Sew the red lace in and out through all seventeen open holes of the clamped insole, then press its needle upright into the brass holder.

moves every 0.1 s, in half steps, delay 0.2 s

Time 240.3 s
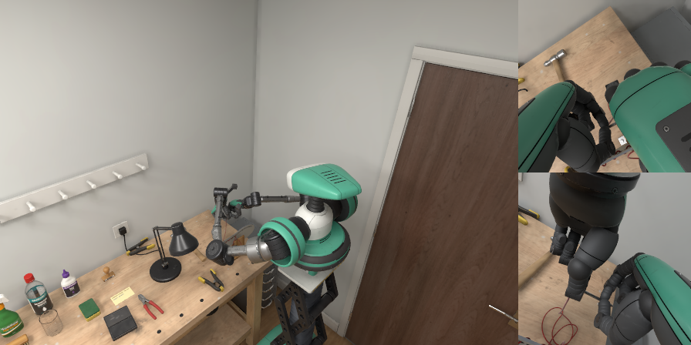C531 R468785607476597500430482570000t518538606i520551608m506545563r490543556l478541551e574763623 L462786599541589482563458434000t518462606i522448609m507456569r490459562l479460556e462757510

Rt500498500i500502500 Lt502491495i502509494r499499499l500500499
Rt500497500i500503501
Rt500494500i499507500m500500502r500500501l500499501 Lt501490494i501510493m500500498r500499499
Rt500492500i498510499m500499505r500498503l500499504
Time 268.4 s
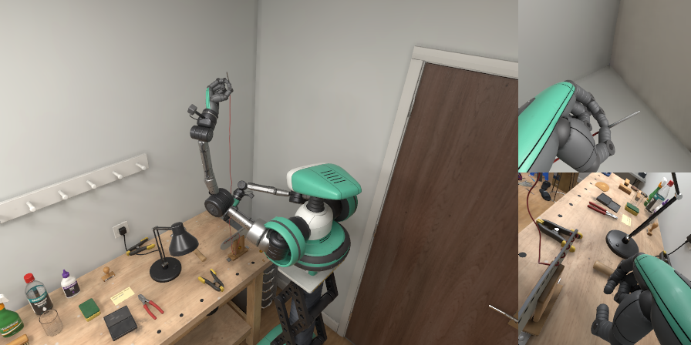C531 R466802616505598481425491435007t517531606i518562608m507543574r490540566l479539560e560755619 L473582550580449533552531421000t517462606i519449608m506455563r490456556l478458551e462699522

L510598548473500515500
L513600545474500512500
L514602541471498507500
L514604539471498500500
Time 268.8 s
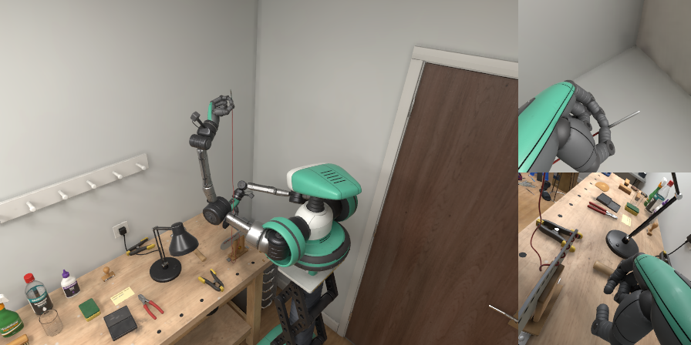C531 R466802616505598481425491435007t517531606i518562608m507543574r490540566l479539560e560755619 L475606563585466541549520415000t517462606i519449608m506455563r490456556l478458551e459714523

L517604538469498498500
L517604538468498495500
L518604534467498493500
L520606532467498493500
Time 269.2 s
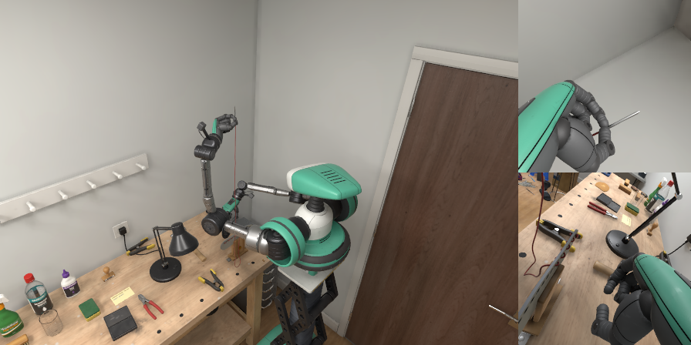C531 R466802615505598481425491435007t517531606i518562608m507543574r490540566l479539560e560755619 L478628571584475548550502413000t517462606i519449608m506455563r490456556l478458551e457728521

L521606529469498494500
L522606527469498494500
L524608525469498494500
L525608521467498493500
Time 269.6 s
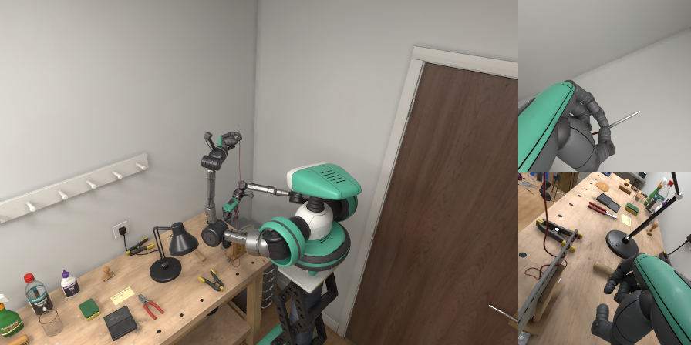C531 R466802616505598481425491435007t517531606i518562608m507543574r490540566l479539560e560755619 L482651578582482555551479417000t517462606i519449608m506455563r490456556l478458551e457740516

L524608517467498493500e510550478
L523608515466498495500e512548478
L519608513468498495500
L515608512469498494500
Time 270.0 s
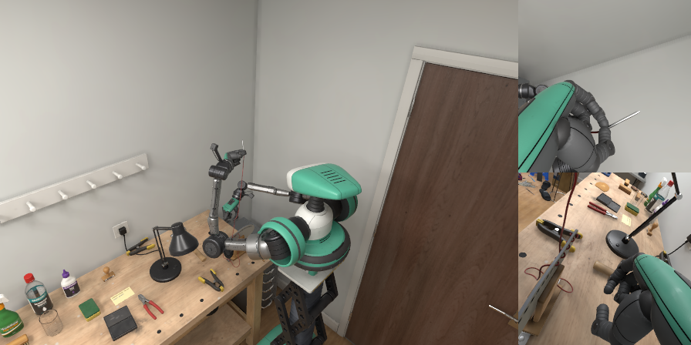C531 R466802615505598481425491435007t517531606i518562608m507543574r490540566l479539560e560755619 L486671582580489559551461423000t517462606i519449608m506455563r490456556l478458551e459749512

L511610505467498493500
L507610498467500493500
L505610489467498493500
L506610485466498495500
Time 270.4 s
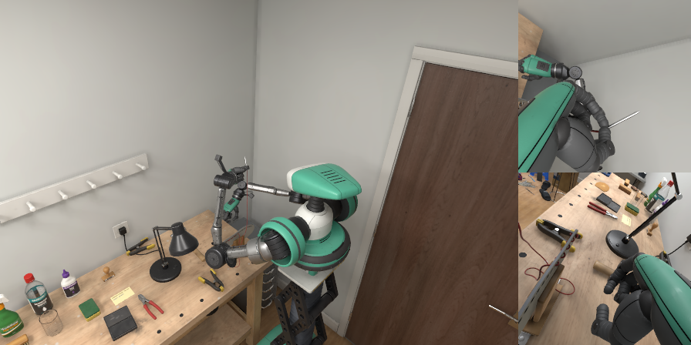C531 R467802616505598481425491435007t517531606i518562608m507543574r490540566l479539560e560755619 L490697584579500562549439437000t517462606i519449608m506455563r490456556l478458551e463761503

L509612484466498495500
L508612486467498493500e523534454
L508610486465498493500e522530456
L506610485464498494500e520524456
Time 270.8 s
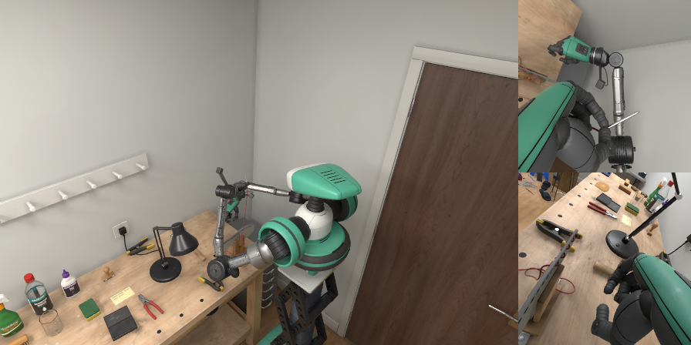C531 R466802615505598481425491435007t517531606i518562608m507543574r490540566l479539560e560755619 L491718582578510562547426452000t517462606i519449608m506455563r490456556l478458551e465767495

L506610485466498495500e520520456
R502500499 L506612487467496493500
R504502493 L507612489469492494500
R506504487500498500500 L508610494471486492500t504485491i504515488
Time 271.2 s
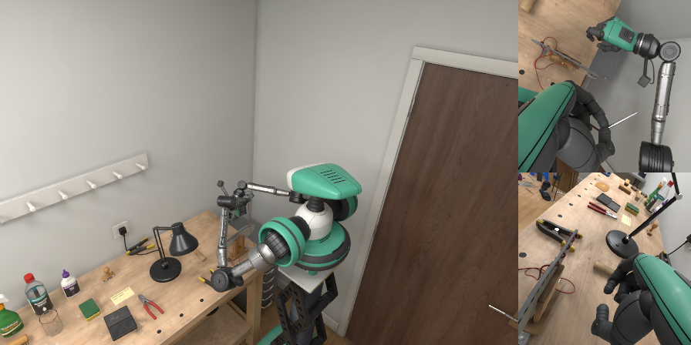C531 R467802615505598481425491435007t517531606i518562608m507543574r490540566l479539560e560755619 L493744578578521559543413475000t517462606i519449608m506455563r490456556l478458551e471774483

R511508474500496500500 L511610499475480491500
R516512465500494500500 L514610504477474492500t504484490i504516487
R520518458500492500500 L515610506479470492500
R521516454500492500500 L514608508479468492500
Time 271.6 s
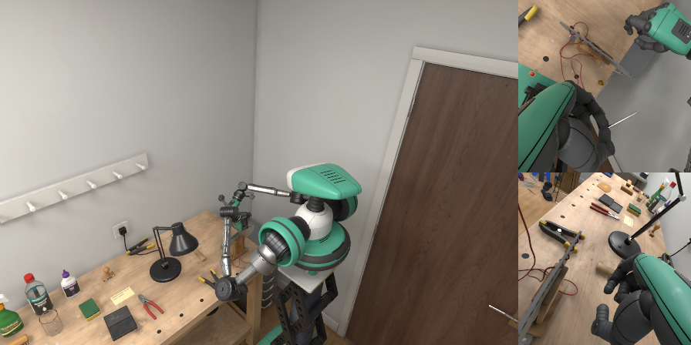C531 R468803613505598481426491434007t517531606i518562608m507543574r490540566l479539560e562756619 L494765577574528561539408494000t517462606i519449608m506455563r490456556l478458551e476777477

R520514456500494500500e524516504 L514606508481468493500
R520510464500496500500 L512600509481470493500
R517506476500496500500 L508590510485476494500
R513502483 L501574511491482495500
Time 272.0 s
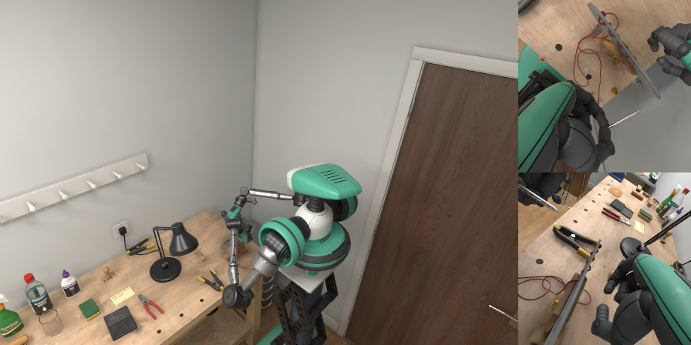C531 R472806604506598482429491430007t517531606i518562608m507543574r490540566l479539560e566761620 L496788579561533572532407515000t517462606i519449608m506455563r490456556l478458551e484781471

L498554508494490498500
R503502497 L496536507
R501500498 L495520505500498500500t504488493i503513490
L495512503t503492496i502509493m500500499l500500499
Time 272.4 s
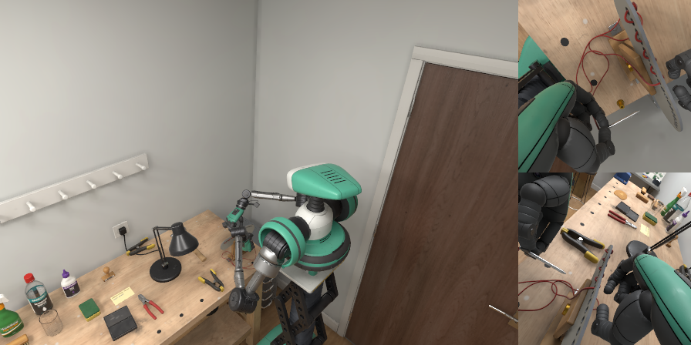C531 R475807600506598482430491429007t517531606i518562608m507543574r490540566l479539560e569762620 L497804581553537577526407526000t517462606i519449608m506455563r490456556l478458551e489784470

Lt503493497i502508494
hold
Ll501500500
hold
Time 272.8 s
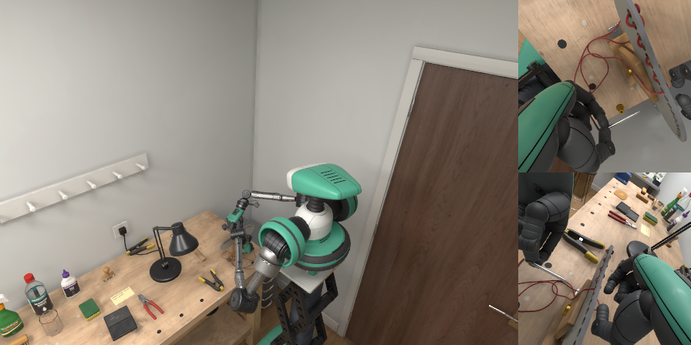C531 R475808600506598482430491429007t517531606i518562608m507543574r490540566l479539560e569762620 L496807582552536577526407526000t517462606i519449608m507455562r490456556l478458550e490785470

hold
hold
L497500503
L494500507
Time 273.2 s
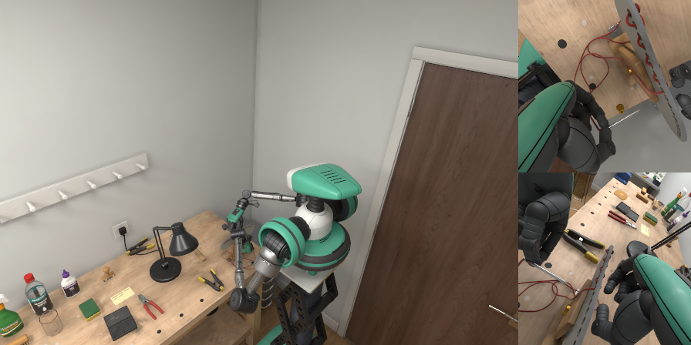C531 R475808600506598482430491429007t517531606i518562608m507543574r490540566l479539560e569762620 L496807582552537577526407526000t518462607i519449608m507455562r490456556l478458550e490785470

L489498511503498503500
R498500499 L483498516505496505500
L478498521505496505500
L478498521503498505500
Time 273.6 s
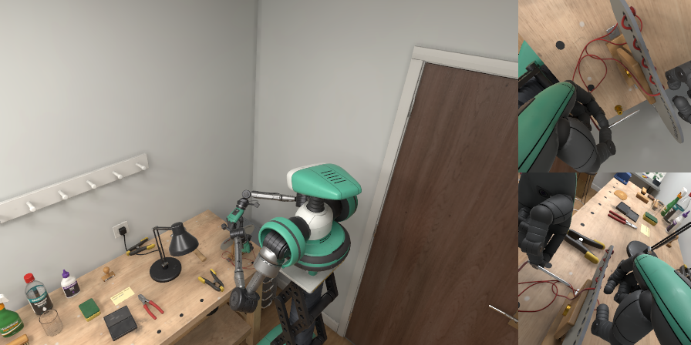C531 R475808600506598482430491429007t517531606i518562608m507543574r490540566l479539560e569762620 L494807584551536578527407526000t518462607i519449608m507455562r490456556l478458550e490785472

L483498518
L486500515502500501500
L486500513
L486500515
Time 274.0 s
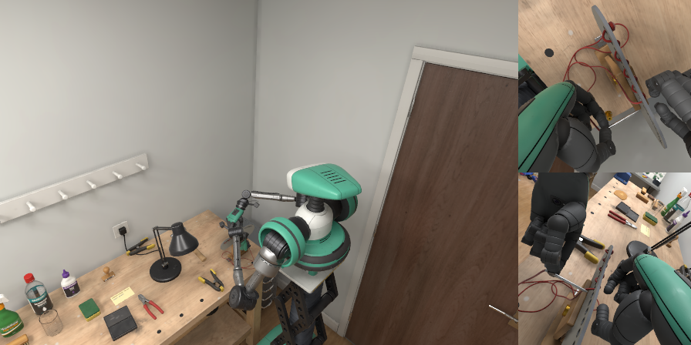C531 R474808600506598482430491429007t517531606i518562608m507543574r490540566l479539560e569762620 L490807588549536579529407524000t518462607i519449608m507455562r490456556l478458550e489785475

L483498518
L480498520
L481500518
L484500514
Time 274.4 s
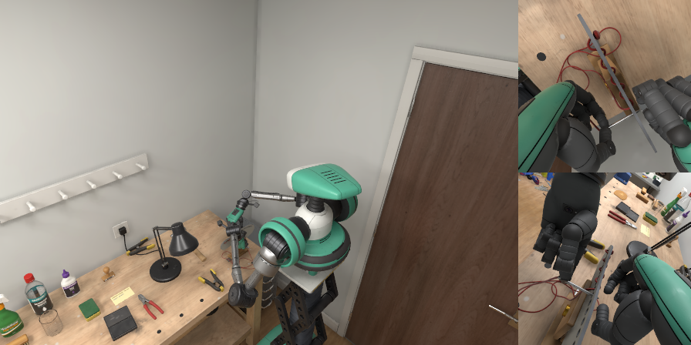C531 R474808599506598482430491429007t517531606i518562608m507543574r490540566l479539560e569762620 L487807591549535579529407523000t518462607i519449608m507455562r490456556l478458550e488785478

L491500510
L494500507
hold
L500498500
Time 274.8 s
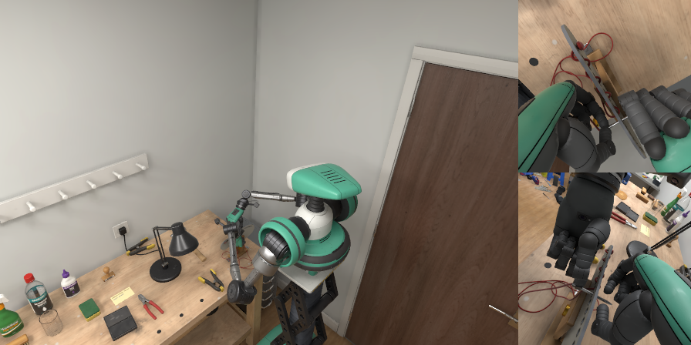C531 R474808600506598482430491429007t517531606i518562608m507543574r490540566l479539560e569762620 L484807594549536579529407524000t518462607i519449608m507455562r490456556l478458550e487785481

Lt501491495m500500501
hold
hold
hold
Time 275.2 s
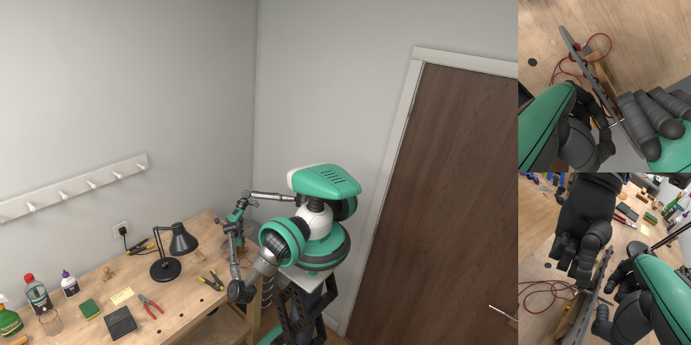C531 R474808600506598482430491429007t517531606i518562608m507543574r490540566l479539560e569762620 L484807594549536579529407524000t518462607i519449608m507455562r490456556l478458550e487785482

Rt500501500i500498500
Rt500505500i501495500
Ri501495500
Ri501495500
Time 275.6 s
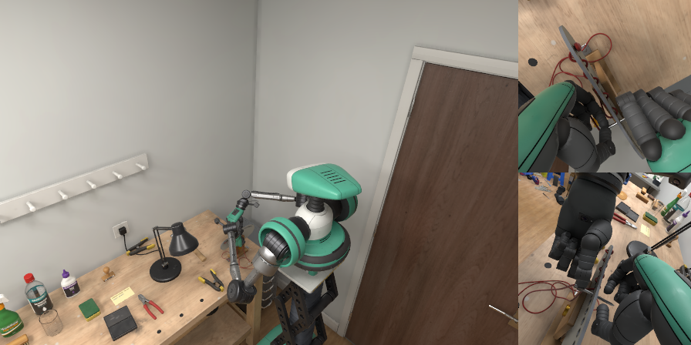C531 R474808600506598482430491429006t517532606i518561608m507543574r490540566l479539560e569762620 L484807594549536579529407524000t518462607i519449608m507455563r490456556l478458550e487785482

Rt500502500i500495500
Ri500495500
Rt500502500i500495499
Rt500498500i500499500
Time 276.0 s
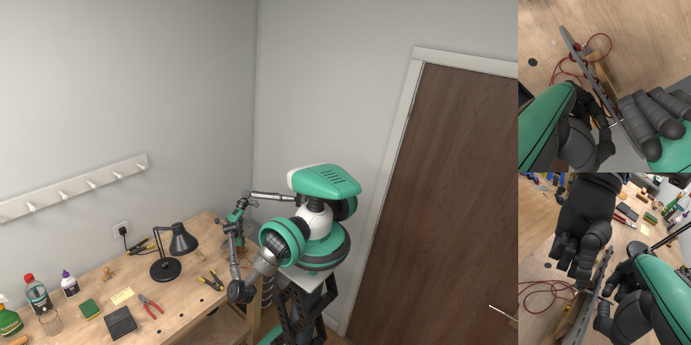C531 R474808600506598482430491429000t517536606i519555608m507543574r490540566l479539560e569762620 L484807594549536580529407524000t518462607i519449608m507455563r490456556l478458550e487785481

Rt501503497i501495497m499500499r500500499l500500499
Rt501510493i502490493m500500497r500500497l501500497
Rt502516490i503486489
Rt502514492i503488491m500500497r500500497l501501497
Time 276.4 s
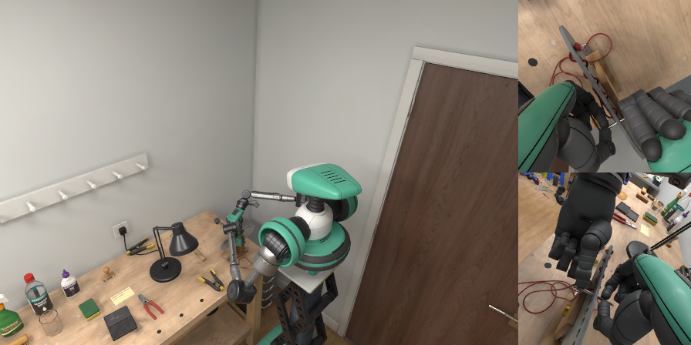C531 R474808600506598482430491429000t518537605i519551607m506543573r490540566l479539559e569762620 L484807594549536579529407524000t518462607i519449608m507455563r490456556l478458550e487785482

Rt502515492i502486491m500500497r500500497l501500497
Rm500500497r500500497l500500498
Rm500500497r500500497l500500498
Rt502515491i503486490m500500497r500500497l500500498 Lt501493496i502507495
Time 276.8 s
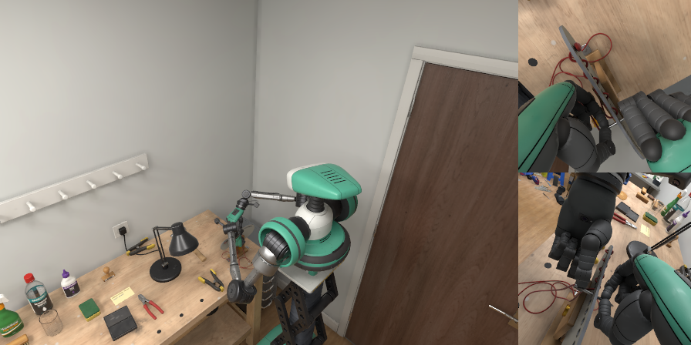C531 R474808600506598482430491429000t518538605i519551607m507543570r490540562l479539556e569762620 L484807594549536579529407524000t518462606i519449608m507455563r490456556l478458550e487785482

Lt500497498i500503498
Rm500500497r500501498l500501498 Lt499500500i498500500
Lt499501500i497500499
Lt500503500i499498500
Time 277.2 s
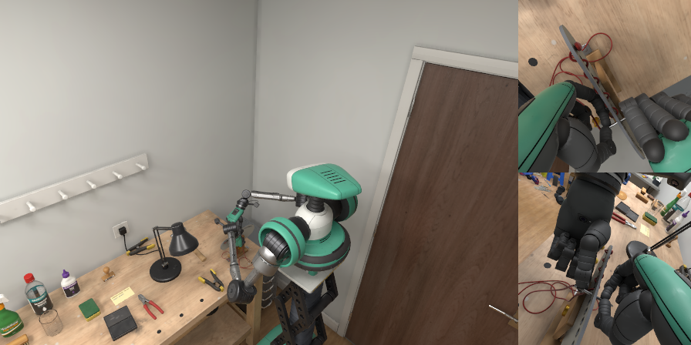C531 R474807600506598482430491429000t517538605i519550607m507544566r490540558l479539553e569762620 L484807594549536580529407524000t518462606i520448609m507455563r490456556l478458550e487785482

Rm500501499r499501499l500501499 Li500497500
Lt500505500i499495500
Lt500507501i499491499m500499504r500500503l500501503
Rm500501499r500501499l500501499 Lt500504500m500502507r500501504l501503504
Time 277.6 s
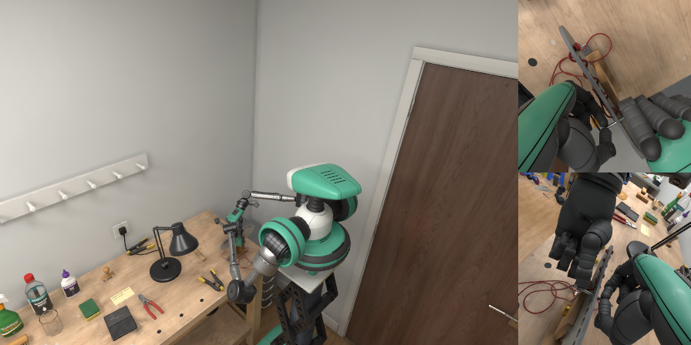C531 R474808600506598482430491429000t517538606i519550607m507544564r490541557l479540552e569762620 L484807594549536580529407524000t518464606i519446609m507455563r490456556l478458550e487785482

Lt500501500m500502507r500503507l500501505
Li500499500m500501507r500502504l500501503
hold
Lr500500502l500500502
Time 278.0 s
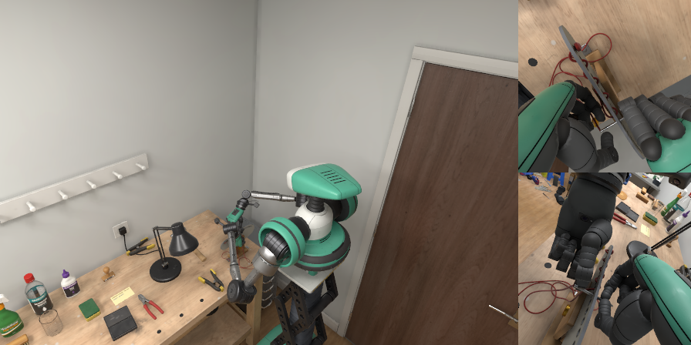C531 R474808600506598482430491429000t517538606i519550607m507545563r490542556l478542551e569762620 L484807594549536580529407524007t517469607i518437608m507457569r490458560l479460554e487785482

L499498496m500500501
L497496489r500500502
R497498505 L493490479499504502500r500500502l500500502
R491498510 L490484475498508506500r500501501
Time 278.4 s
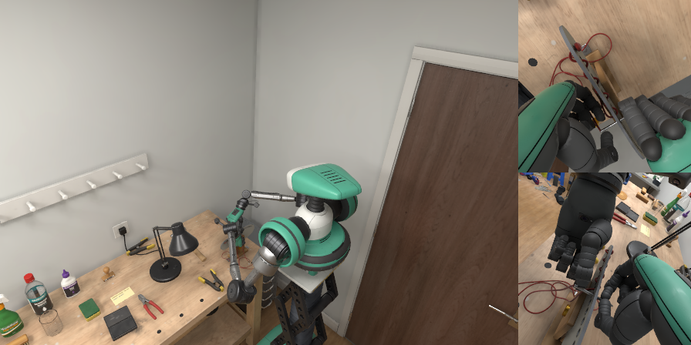C531 R474808600506598482430491429000t517538606i519550607m507545562r490542556l478542550e569762620 L483807594549536579529407524007t517469607i518437608m507457574r490459564l478460557e486785481

R486498515500502500500 L485480473500514508500r500501501l501500501
R482498522500506500500 L484476475501520511500l501500501
R481494524499512502500 L483474477501528513500
R485488523499520502500 L483472479500532515500l500501501
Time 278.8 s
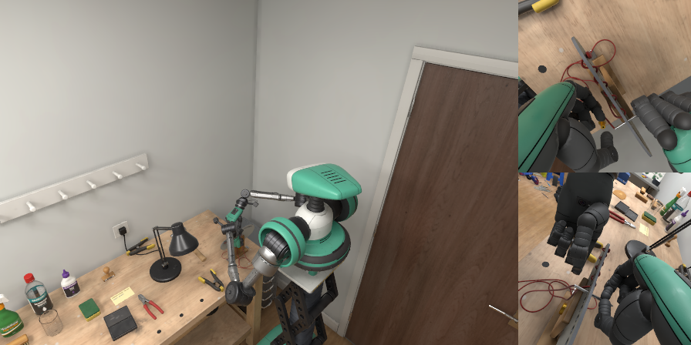C531 R473807601506598482430491429000t517538606i519550607m507545562r490542556l478542550e567761620 L482804589552538577533408522007t517469607i518437608m507457574r490460566l478460559e484783478

R494484521499526504500 L483472479503534513500
R499480518501530504500 L483472479503536511500
R504482518503534505500 L485472479505538512500
R504482516502536507500 L485472479505538512500
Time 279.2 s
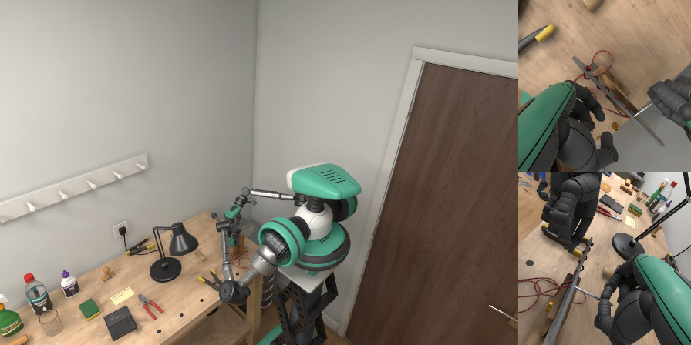C531 R470805607501598480420489441000t517538606i519550608m507545562r490542556l478542550e570761621 L478798583565543563547412511007t517469607i518437608m507457574r490460566l479461560e477778476

R505480514502536509500 L482474483506536510500
R505480514501536511500 L481474487508536510500
R505480514499536510500e546502514 L479474492507536512500
R507480514499536510500 L477476500507536514500
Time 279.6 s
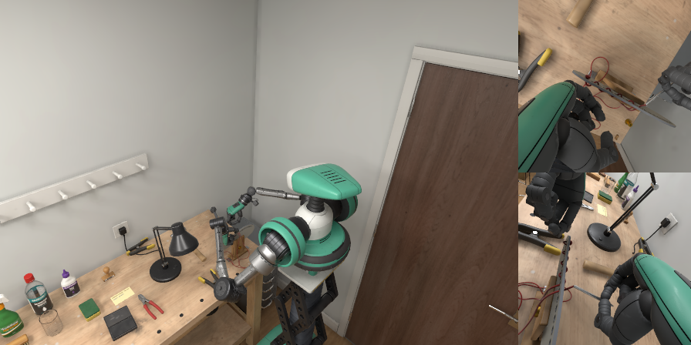C531 R470801610492598483408486463000t517538606i519550608m507545562r490542556l478542550e580763624 L475793579576546546555416494007t517469607i518437608m507457574r490460566l478461560e472774476

R507480512500536508500 L477478508506534516500
R506480510498536508500 L475478514505532518500
R504480507498536506500 L474478518505530520500
R505478505497538505500 L472478519502528521500
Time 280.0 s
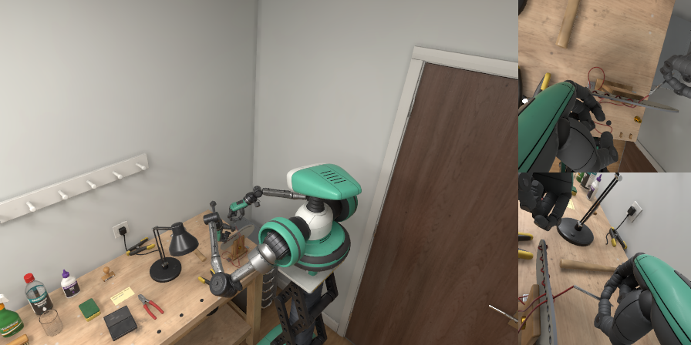C531 R471797613481597486403479488000t517538606i519550608m507545562r490542556l478542550e588764626 L470788579580553528559423476007t517469607i518437608m507457574r490460566l478461560e468770481

R506478500495536503500 L474478520500528523500
R507478498496536501500 L473478522500526525500
R505476495496536499500 L477482523499526527500
R505476495495536497500 L481488524498524529500
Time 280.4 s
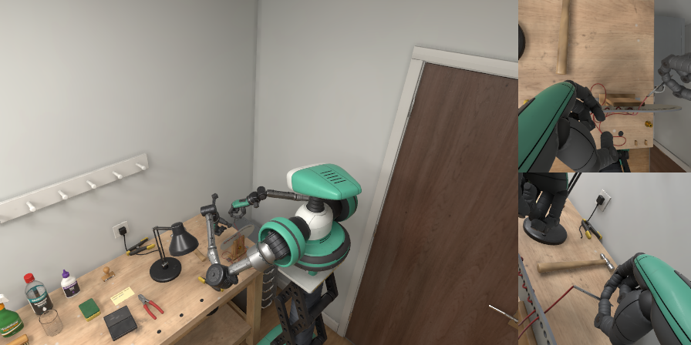C531 R472792614475596490404476514000t517538606i519550608m507545562r490542556l478542550e591767625 L465784582575565512564433462007t517469607i518437608m507457574r490460566l478461560e463765489

R503476495495536497500 L488494528497524528500
R503476495497536495500 L491498533497524528500
R501480490497536495500 L496504536495526526500
R497486489497536495500t503516490r500501500 L501510535495526526500
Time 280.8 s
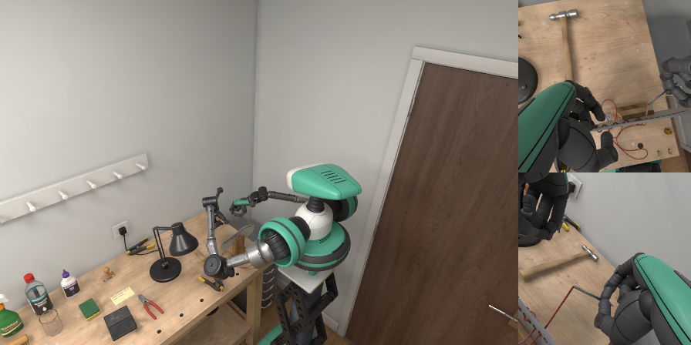C531 R473788613474596492409478536000t517538606i519550608m507545562r490542556l478542550e589769623 L461783586564577500568444452007t517469607i518437608m507457574r490460566l478461560e461762495

R492490485497534497500 L501510534498524522500
R489494487498532499500 L500508529499520518500
R489496487500526500500 L501506521499516512500
R491498489500518500500 L503504513500510506500
